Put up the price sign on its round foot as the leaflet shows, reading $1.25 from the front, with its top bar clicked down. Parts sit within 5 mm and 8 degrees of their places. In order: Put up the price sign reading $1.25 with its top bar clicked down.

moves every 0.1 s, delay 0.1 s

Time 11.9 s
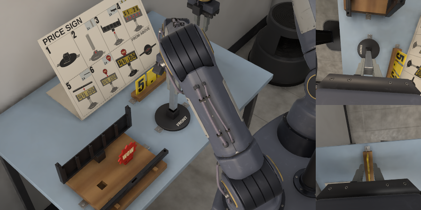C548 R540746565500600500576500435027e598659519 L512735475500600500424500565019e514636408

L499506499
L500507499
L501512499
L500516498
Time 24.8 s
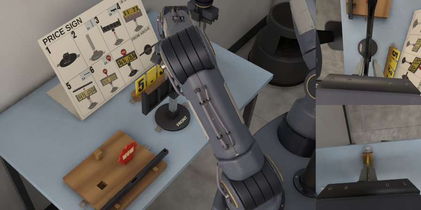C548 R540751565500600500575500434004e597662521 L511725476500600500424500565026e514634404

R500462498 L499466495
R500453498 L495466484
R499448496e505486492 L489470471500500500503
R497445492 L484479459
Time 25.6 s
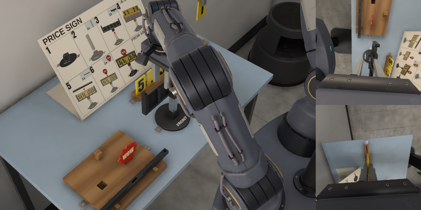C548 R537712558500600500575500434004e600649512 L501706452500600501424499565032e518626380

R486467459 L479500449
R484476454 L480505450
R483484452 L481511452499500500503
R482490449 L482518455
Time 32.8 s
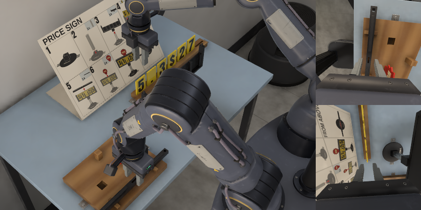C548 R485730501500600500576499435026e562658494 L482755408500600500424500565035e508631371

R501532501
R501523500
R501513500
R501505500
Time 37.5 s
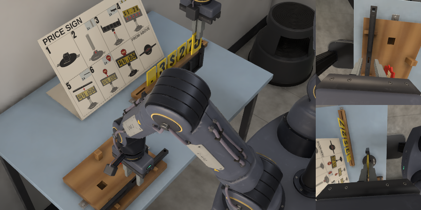C548 R528698495500600500576500435004e606630490 L482755408500600500424500565035e508631371

R501510500
R502512500
R502512499
R501510499
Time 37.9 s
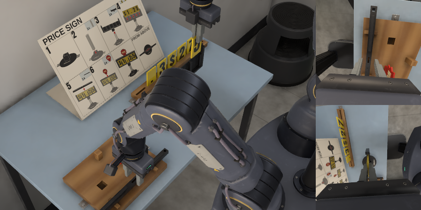C548 R529702495500600500576500435004e606630491 L482755408500600500424500565035e508631371

R501508499
R501511500
R501516500
R501522499
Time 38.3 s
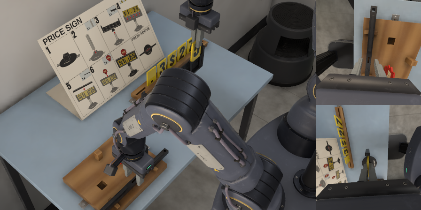C548 R529707495500600500576500435004e605631492 L482755408500600500424500565035e508631371

R501524499
R501520500
R501513500
R502506500
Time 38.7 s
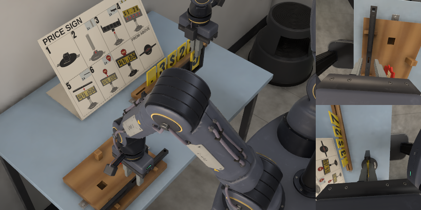C548 R528716495500600500576500435004e603632493 L482755408500600500424500565035e508631371

hold
R501499499
hold
hold
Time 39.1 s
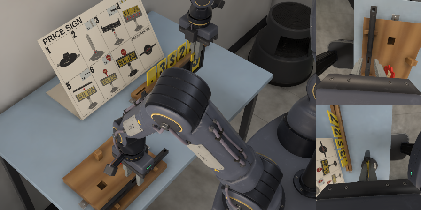C548 R529717495500600500576500435004e603632494 L482755408500600500424500565035e508631371

hold
hold
R500500500
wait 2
R501499499
hold
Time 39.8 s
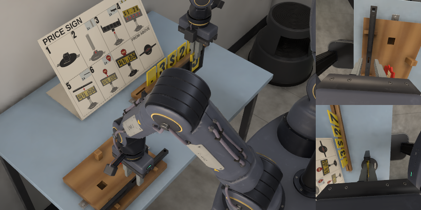C548 R528717495500600500576500435004e602633494 L482755408500600500424500565035e508631371

R501499499500500500522
hold
hold
hold
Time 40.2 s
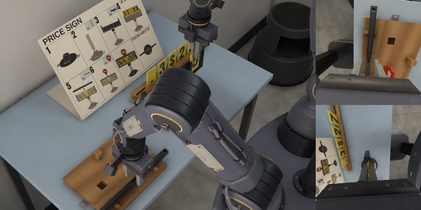C548 R528717495500600500576500435004e602633494 L482755408500600500424500565035e508631371

hold
hold
hold
hold
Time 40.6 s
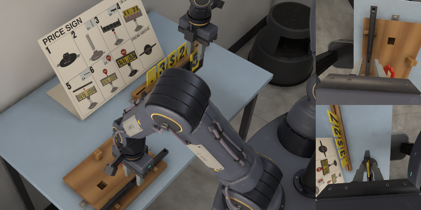C548 R528717495500600500576500435026e602633494 L482755408500600500424500565035e508631371

R501493500
R501486500
R500478502
R498473506
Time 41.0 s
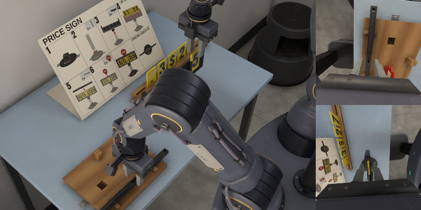C548 R528713495500600500576500435026e603632493 L482755408500600500424500565035e508631371

R493475519
R488481531
R484489541
R481495546
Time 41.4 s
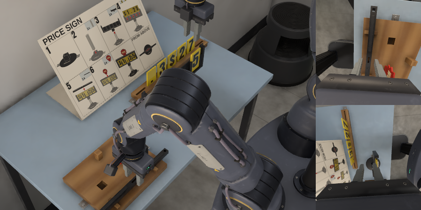C548 R524704505500600500576500435026e602633494 L482755408500600500424500565035e508631371

R482505546
R483514542
R486525535
R490534527
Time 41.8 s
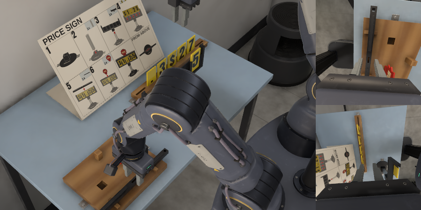C548 R516707524501600499576499435026e592641501 L482755408500600500424500565035e508631371

R493540519
R495543513
R497544508
R499543506
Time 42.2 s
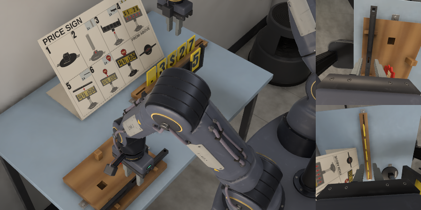C548 R513725532501600500576499435026e586649506 L482755408500600500424500565035e508631371

R500542503
R500537501
R501528500
R501518500
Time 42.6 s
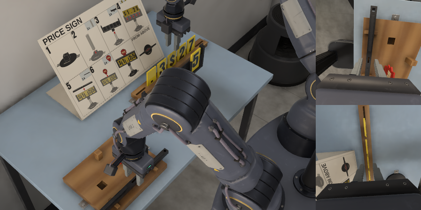C548 R512743533501600500576499435026e582656510 L482755408500600500424500565035e508631371

R501508499
hold
hold
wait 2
R500505500
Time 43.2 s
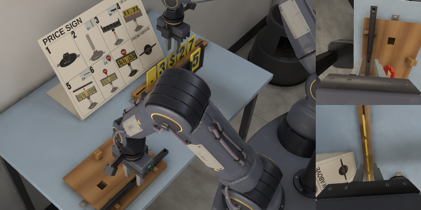C548 R512746533500600500576500435026e581657511 L482755408500600500424500565035e508631371

R500512500
R501516500e498510506
R501515499500500501500
R501509499
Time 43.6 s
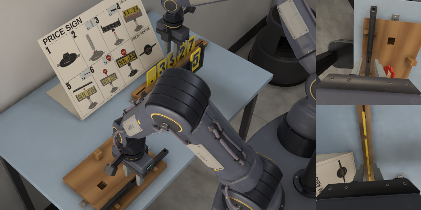C548 R512750533500600500576500435026e581660512 L482755408500600500424500565035e508631371

hold
hold
R501499500500500500474
hold
hold
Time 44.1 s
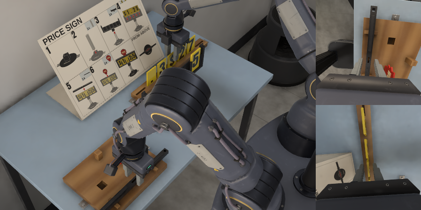C548 R512753533500600500576500435026e581661513 L482755408500600500424500565035e508631371

hold
hold
hold
hold
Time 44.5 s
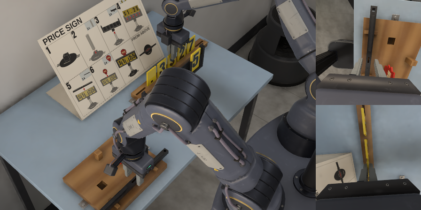C548 R512753533500600500576500435004e581661513 L482755408500600500424500565035e508631371

hold
R501492499
R501483499
R501471499
R501461500
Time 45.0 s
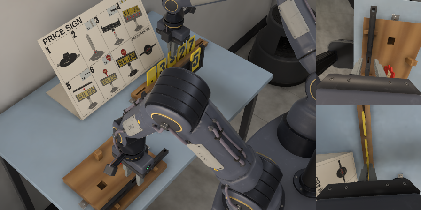C548 R512748533500600500576500435004e581659512 L482755408500600500424500565035e508631371

R500451500
R501447499
R500443498
R500442497
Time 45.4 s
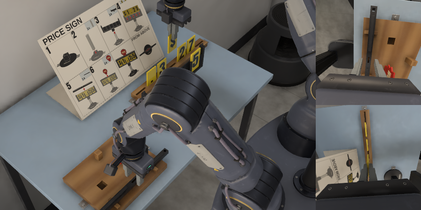C548 R512727533499600500576500435004e584652508 L482755408500600500424500565035e508631371

R499444492
R498447486
R496450478
R495453470
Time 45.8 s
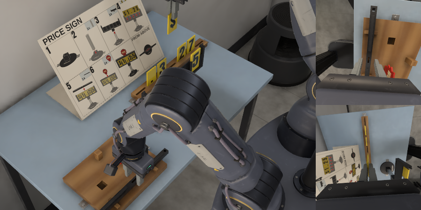C548 R511703529499600500576500435004e585646503 L482755408500600500424500565035e508631371

R493461461
R491468454
R490477450
R490486449
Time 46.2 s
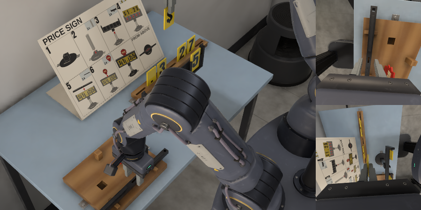C548 R507688511499600500576500435004e584640495 L482755408500600500424500565035e508631371

R489493447
R489496444
R489498445e489499486
R489500444
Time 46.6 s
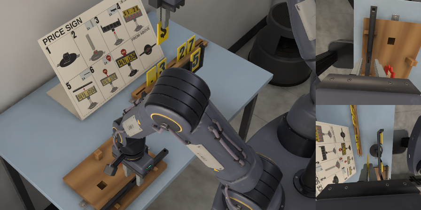C548 R502685488500600500576500434004e581637487 L482755408500600500424500565035e508631371

R489501446
R489502447
R491509455
R493518463
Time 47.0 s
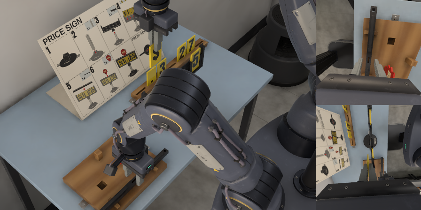C548 R497686465500600500576500435004e574637479 L482755408500600500424500565035e508631371

R497525477
R499527489
R501524496
R501517499
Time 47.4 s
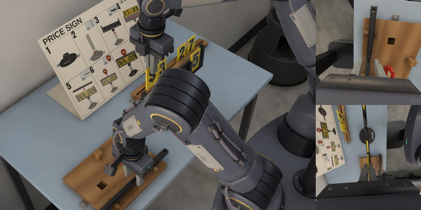C548 R495697456500600500576500434004e571638476 L482755408500600500424500565035e508631371

R502509500
R502503501
hold
hold
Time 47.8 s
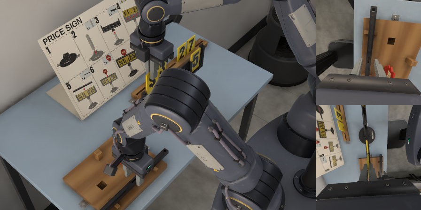C548 R495700456500600500576500435004e571639477 L482755408500600500424500565035e508631371

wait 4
R502499500
hold
hold
R502503501
R502507501
R502508500499500500500
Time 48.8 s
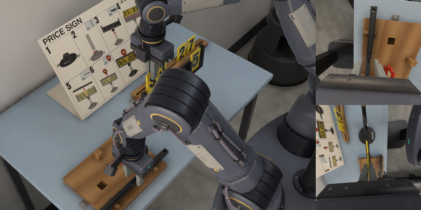C548 R495701456500600500576500435004e571639477 L482755408500600500424500565035e508631371

R501507500
R501510500
R502515500
R502521500
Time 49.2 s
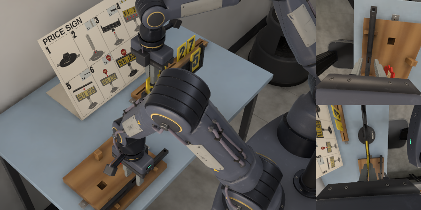C548 R495706456500600499576499435004e570639478 L482755408500600500424500565035e508631371

R501526500
R501522500
R502514500
R502506500
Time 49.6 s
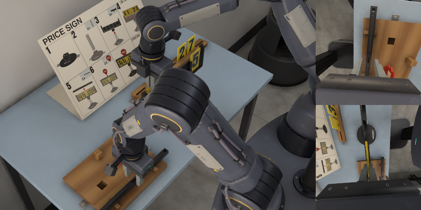C548 R495716456500600499576499435004e569641479 L482755408500600500424500565035e508631371

hold
hold
R501499500500500500522
hold
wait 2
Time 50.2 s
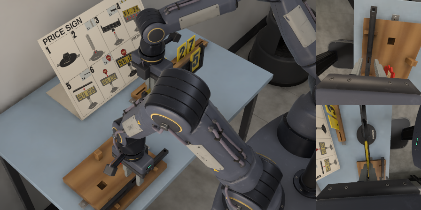C548 R495717456500600499576499435004e569642479 L482755408500600500424500565035e508631371

hold
hold
hold
hold
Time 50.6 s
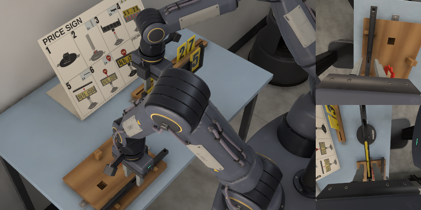C548 R495717456500600499576499435026e569642479 L482755408500600500424500565035e508631371

R502493500
R502486501
R501479503
R501477508
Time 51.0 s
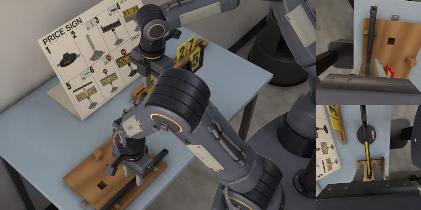C548 R495713457500600499576499435026e569641479 L482755408500600500424500565035e508631371

R501480522
R501486537
R501492547
R501496550501500500500
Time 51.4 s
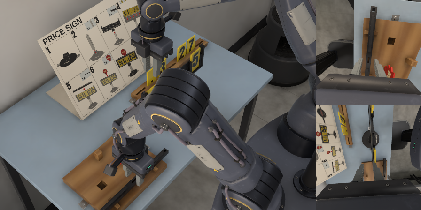C548 R495705468500600499576499435026e572640482 L482755408500600500424500565035e508631371

R500500551
R500505550
R500512549
R500517544
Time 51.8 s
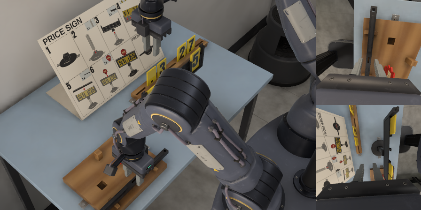C548 R494707490500600499576500435026e573643489 L482755408500600500424500565035e508631371

R501525539
R501531533
R501536526
R501540520
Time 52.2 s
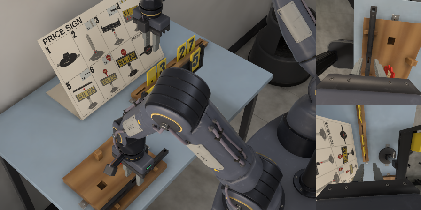C548 R494719506500600499576500435026e572649495 L482755408500600500424500565035e508631371

R501540513e495518513
R501541510
R501538506
R501532502
